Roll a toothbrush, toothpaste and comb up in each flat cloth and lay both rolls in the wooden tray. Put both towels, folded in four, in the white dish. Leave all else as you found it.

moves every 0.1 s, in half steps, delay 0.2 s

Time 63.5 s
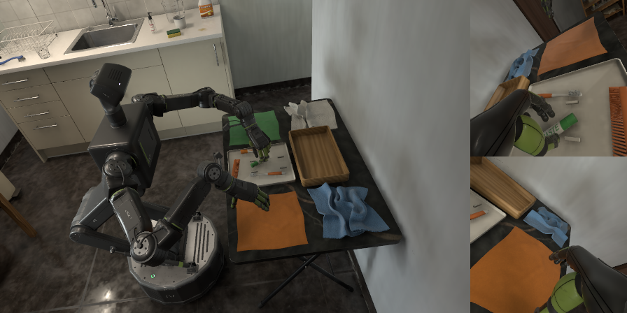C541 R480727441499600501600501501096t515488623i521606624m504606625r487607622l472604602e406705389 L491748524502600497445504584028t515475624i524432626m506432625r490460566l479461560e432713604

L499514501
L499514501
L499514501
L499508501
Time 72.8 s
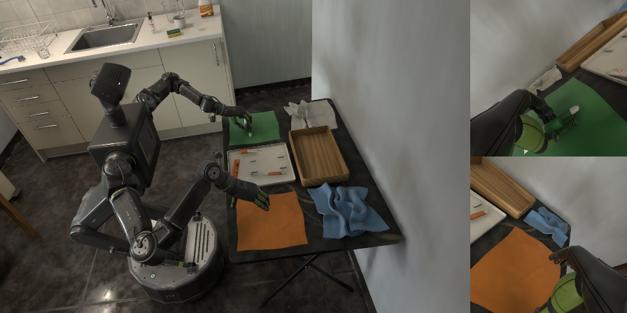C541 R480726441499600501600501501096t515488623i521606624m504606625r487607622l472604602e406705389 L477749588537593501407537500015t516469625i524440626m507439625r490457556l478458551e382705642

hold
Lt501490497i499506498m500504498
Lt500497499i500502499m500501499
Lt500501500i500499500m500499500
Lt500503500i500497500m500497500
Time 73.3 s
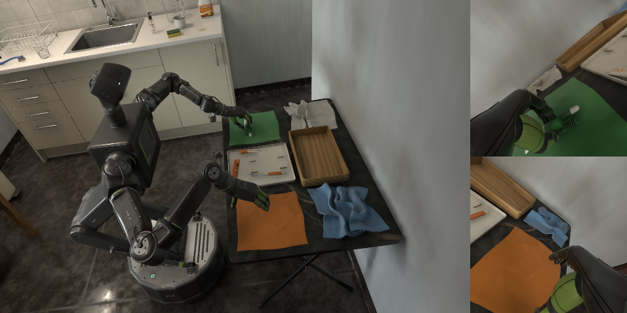C541 R480726441499600501600501501096t515488623i521606624m504606625r487607622l472604602e406705389 L477749588537593500407537499015t516470625i524440626m507439625r490457556l478458551e383705642

Lt500505500i500495500m500495500
Lt500506500i500491500m500493500r500502504l500501504
Lt500503500i500494500m500496500r500501504l500501503
Lr500502507l501502506
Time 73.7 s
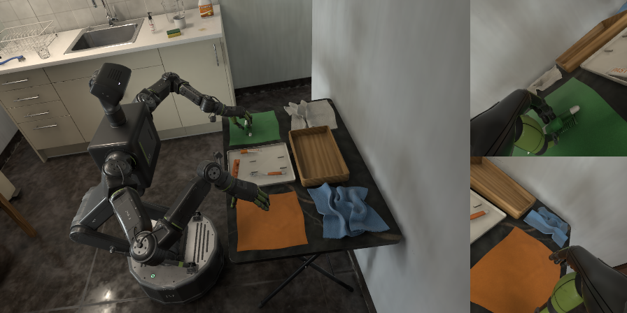C541 R480726441499600501600501501096t515488623i521606624m504606625r487607622l472604602e406705389 L477749588537593500407537499023t515474625i524436626m507435625r490457556l478458551e383705642

Lt500499500l500500503
Lr500500504l500500503
Lr500500502l500500502
Lr500500502
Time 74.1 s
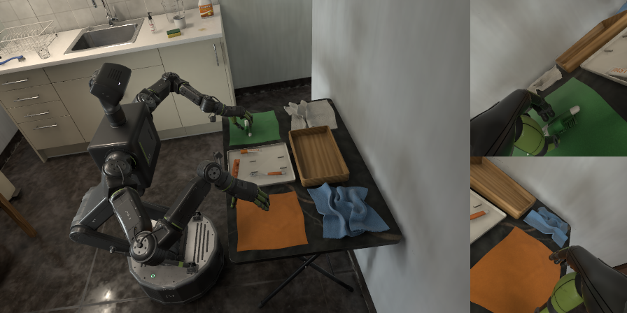C541 R480726441499600501600501501096t515488623i521606624m504606625r487607622l472604602e406705389 L477749588537593500407537499029t515475625i524431626m507432625r490459563l478460556e383705642

hold
Lr500500502l501500501
hold
L499496499
L499490499l500501501
L499484499
L497482500
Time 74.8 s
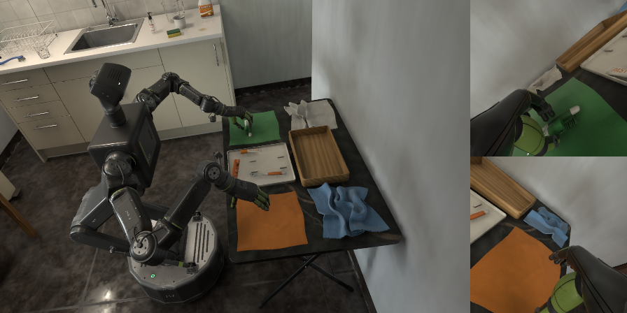C541 R480726441499600501600501501096t515488623i521606624m504606625r487607622l472604602e406705389 L477749588537593500407537499028t515475625i524431626m507432625r490459566l479460559e383704642

L497480500
L497480500
L496478502499500501500
L496478507499500507500
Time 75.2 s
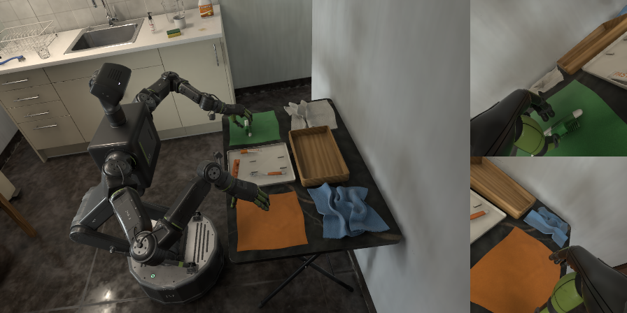C541 R480726441499600501600501501096t515488623i521606624m504606625r487607622l472604602e406705389 L477745588537593501407537500028t515475625i524431626m507432625r490459566l478461560e382703643

L496476513500500514500
L492476526501500520500
L487476534499500521500
L483474544499500518500
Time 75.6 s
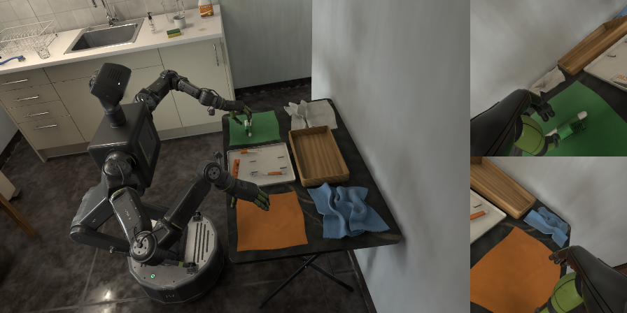C541 R480726441499600501600501501096t515488623i521606624m504606625r487607622l472604602e406705389 L476741590530595500405530499028t515475625i524431626m507432625r490459566l478461560e381700643

L480472553499500518500
L479472560501500520500
L479474560499500518500
L485484536500500511500
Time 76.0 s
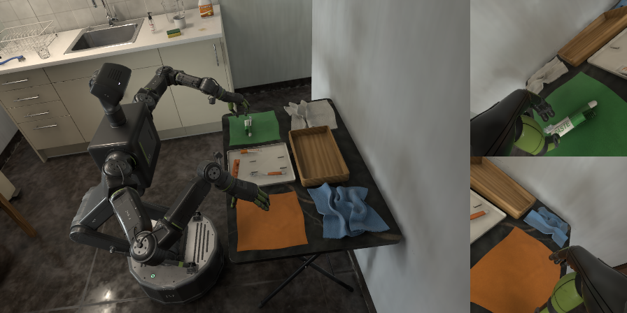C541 R480726441499600501600501501096t515488623i521606624m504606625r487607622l472604602e406705389 L471735600516599500401516499028t515475625i524431626m507432625r490459566l478461560e376694645

L495494511
hold
hold
hold
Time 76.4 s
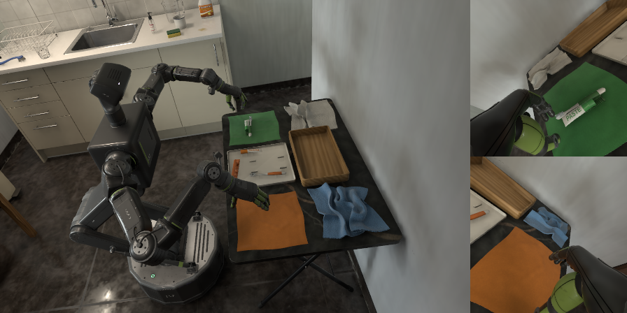C541 R480726441499600500600501501096t515488623i521606624m504606625r487607622l472604602e406705389 L469733607509600500400509500028t515475625i524431626m507432625r490459566l478461560e374692645

R499500501503500500500
R497502509507500501500
R496506519513502504500
R495508531520502505500e501502501
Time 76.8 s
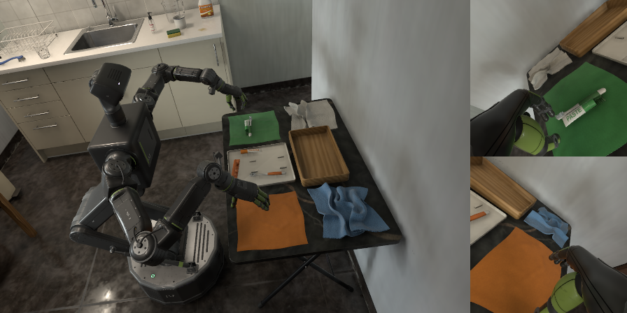C541 R480727442499600503600501501096t515488623i521606624m504606625r487607622l472604602e405706389 L469733607509600500400509500028t515475625i524431626m507432625r490459566l478461560e374692645

R493510543529502508500e500498500
R490510551536504512500e499500499
R486508558541508514500e500502500
R485506566549510518500e497508500
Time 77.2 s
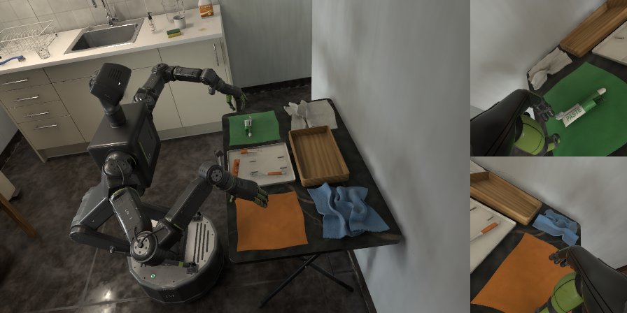C541 R479729452493597523600508499096t515488623i521606624m504606625r487607622l472604602e406706389 L469733607509600500400509500028t515475625i524431626m507432625r490459566l478461560e374693645

R484500573556512522500e497506500
R481494576562518528500e497504500
R481486576568522536500e496508499
R485474574572526543500e497510500
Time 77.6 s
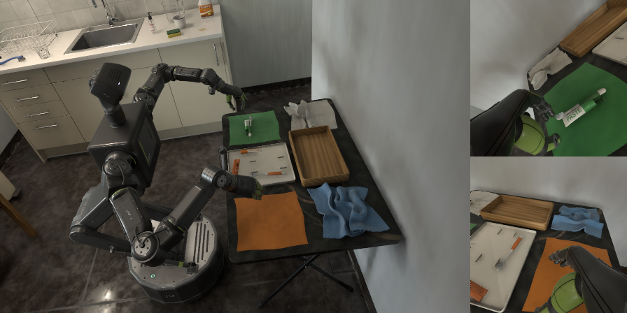C541 R475729470482578561597526496096t515488623i521606624m504606625r487607622l472604602e406707389 L469733607509600500400509500028t515475625i524431626m507432625r490459566l478461560e374692645

R491466568576530550500e497506500
R500458558581534560500e496506499
R511454544583540567500e496506499
R525454526583544575500e494512500
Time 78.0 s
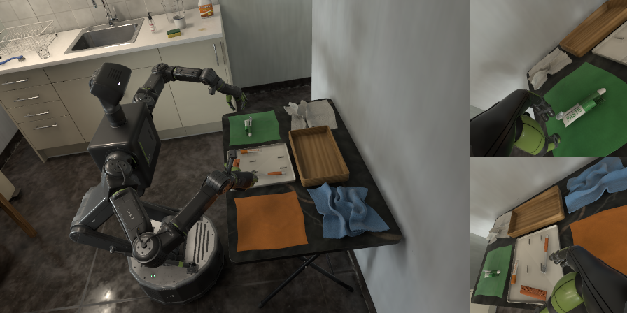C541 R473720486480523595579562501096t515488623i521606624m504606625r487607622l472604602e405709390 L469733607509600500400509500028t515475625i524431626m507432625r490459566l478461560e374692645

R541458509584546582500e494512500
R555462491587548585500e497506500
R564466478592548589500e499508501
R567462467593548591500
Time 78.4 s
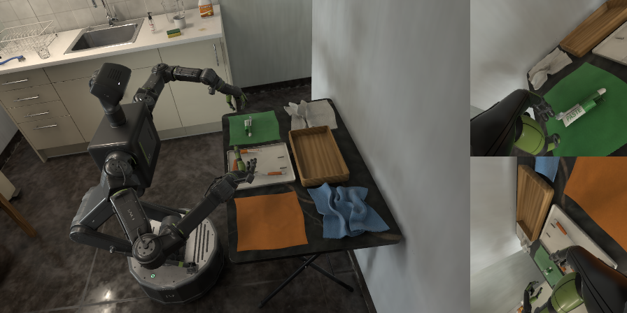C541 R483708489521460589535588531096t515488623i521606624m504606625r487607622l472604602e405710390 L469733607509600500400509500028t515475625i524431626m507432625r490459566l478461560e374693645

R564456461595544586500
R554454463597540581500
R543458463598538576500
R532470467596534574500
